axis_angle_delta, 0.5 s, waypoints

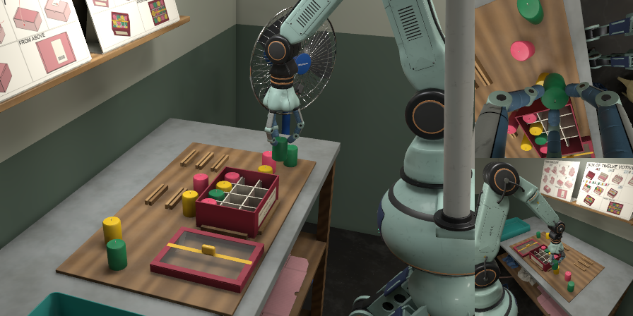R 357 -55 159, 0 -1 -100, -68 73 0, 36, tips 0 -24 146, 23 14 146, -24 14 146. Base. Camera -13 1304 776, 31 -85 -44, -94 -34 0

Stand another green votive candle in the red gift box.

position: 4.8 8.9 -0.2; rotation: 0.04 0.00 1.00 15.3; gripper: 2.1; thumb: 0.0 1.2 -0.5; index: -1.6 -0.9 -0.7; middle: 1.5 -0.8 -0.6
